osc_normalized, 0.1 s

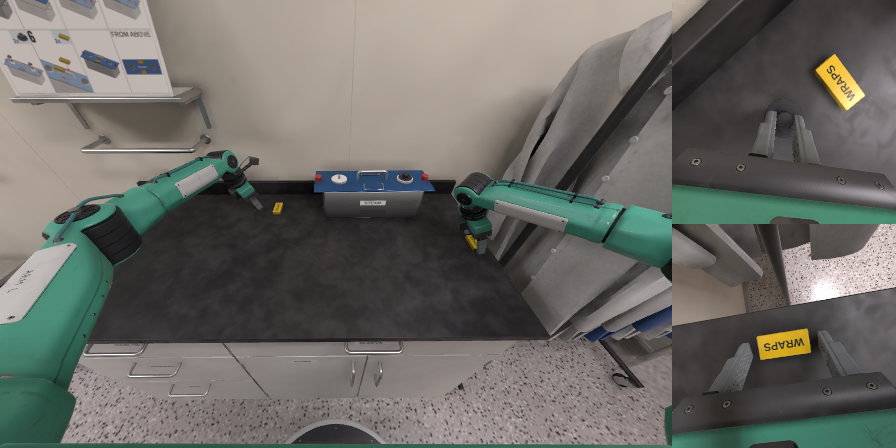R 646 -443 20, 1 -39 -92, -100 -2 -1, 78. L 836 305 19, 22 -25 -94, -77 -64 -1, 19. Base. Head 0 41. Camera 141 0 536, 75 0 -66, 0 -100 0

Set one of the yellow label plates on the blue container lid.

[0.000, 0.000, 0.000, 0.000, -0.006, 0.000, -0.36, 0.000, 0.000, 0.000, 0.000, 0.000, 0.000, 1.00, 0.000, 0.000, 0.000, 0.000, 0.000]
